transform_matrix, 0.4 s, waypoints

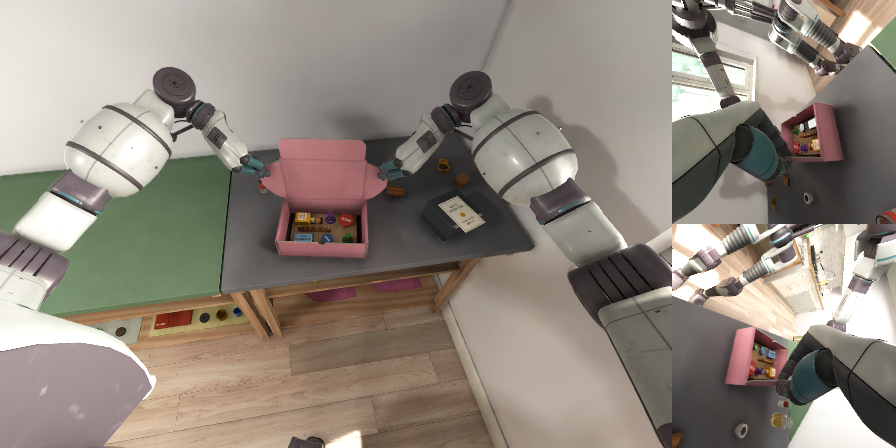R 695 36 199, 22 59 -78, -94 34 -1, 0, tips 21 49 153, 25 68 154, 9 56 79. L 627 346 198, 45 -44 -78, 70 71 0, 0, tips 22 -47 153, 27 -65 155, 9 -55 79. Base. Camera 115 18 710, 59 15 -79, 25 -97 0
right matrix: -0.264 -0.939 0.221 0.695 -0.730 0.344 0.590 0.036 -0.630 -0.005 -0.777 0.199; gripper: 0.000; thumb: 0.021 0.049 0.153; index: 0.025 0.068 0.154; middle: 0.009 0.056 0.079
left matrix: -0.550 0.705 0.448 0.627 0.547 0.710 -0.444 0.346 -0.630 0.001 -0.776 0.198; gripper: 0.000; thumb: 0.022 -0.047 0.153; index: 0.027 -0.065 0.155; middle: 0.009 -0.055 0.079
base: 0.000 0.000 0.000

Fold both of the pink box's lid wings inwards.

right matrix: -0.420 -0.836 0.354 0.676 -0.644 0.549 0.534 0.041 -0.640 -0.004 -0.768 0.200; thumb: 0.023 0.064 0.148; index: 0.028 0.054 0.149; middle: 0.009 0.056 0.078
left matrix: -0.656 0.525 0.542 0.613 0.408 0.851 -0.331 0.335 -0.635 0.004 -0.772 0.199; thumb: 0.023 -0.062 0.148; index: 0.028 -0.050 0.149; middle: 0.009 -0.056 0.079
